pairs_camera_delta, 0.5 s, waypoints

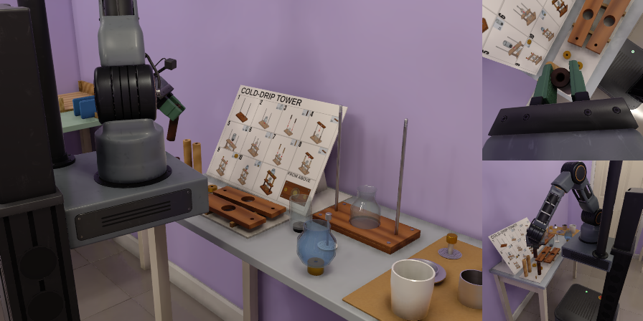R -177 -133 1438, 72 68 10, -21 35 -91, 22. Base. Camera 588, -2 -94 -33

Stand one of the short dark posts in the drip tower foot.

position x=+158 y=-21 z=-106 rotation rx=+6.4 ry=-15.5 rz=+5.1 grip=-22 | base forward=+0 left=+0 turn_left=+0.0
